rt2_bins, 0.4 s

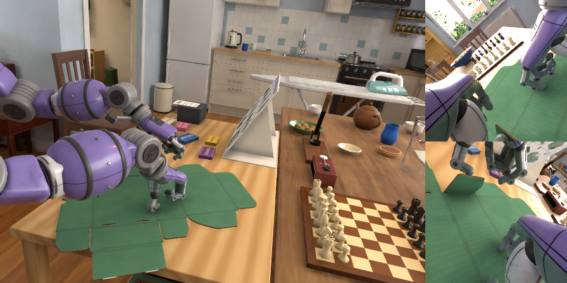R 616 -38 779, 0 1 -100, 82 57 0, 28, tips 16 17 107, 16 77 107, 6 43 75, -10 40 66. L 639 94 839, 20 -2 -98, -84 51 -18, 27, tips 20 -18 106, 16 -77 108, 6 -44 75, -10 -40 66. Base. Camera 472 -699 1230, 33 87 -36, 94 -31 11

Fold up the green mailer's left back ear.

0 128 128 128 128 128 128 172 129 127 128 128 128 128 128 128 128 128 128 128 128 100 100 113 127 128 179 126 129 128 128 128 128 128 128 128 128 128 128 128 128 128
